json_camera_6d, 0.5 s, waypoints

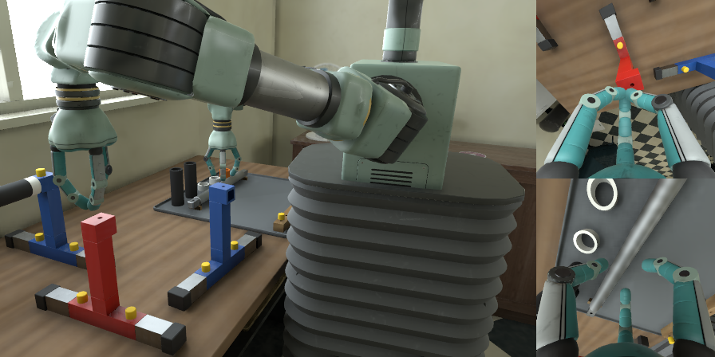R -150 -16 1330, -2 95 31, 92 14 -37, 55, tips 0 -36 146, 30 17 146, -30 17 145. L -283 35 641, -2 95 31, 23 -30 93, 0, tips 0 8 146, 8 -3 147, -5 -4 147. Base. Camera 1280, 2 -95 -32
{"right": {"position": [-0.150, -0.016, 1.330], "rotation": [0.401, -0.281, 0.872, 0.916, 0.143, -0.375], "gripper": 0.055, "thumb": [0.000, -0.036, 0.146], "index": [0.030, 0.017, 0.146], "middle": [-0.030, 0.017, 0.145]}, "left": {"position": [-0.283, 0.035, 0.641], "rotation": [-0.973, -0.090, 0.212, 0.229, -0.298, 0.927], "gripper": 0.000, "thumb": [0.000, 0.008, 0.146], "index": [0.008, -0.003, 0.147], "middle": [-0.005, -0.004, 0.147]}, "base": [0.000, 0.000, 0.000]}

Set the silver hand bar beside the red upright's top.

{"right": {"position": [-0.151, 0.020, 1.341], "rotation": [0.401, -0.280, 0.872, 0.916, 0.143, -0.375], "gripper": 0.058, "thumb": [0.000, -0.037, 0.147], "index": [0.032, 0.018, 0.147], "middle": [-0.032, 0.018, 0.146]}, "left": {"position": [-0.286, 0.063, 0.648], "rotation": [-0.973, -0.089, 0.212, 0.230, -0.298, 0.926], "gripper": 0.000, "thumb": [0.000, 0.005, 0.144], "index": [0.003, -0.002, 0.144], "middle": [0.000, -0.002, 0.145]}, "base": [-0.001, 0.000, 0.000]}
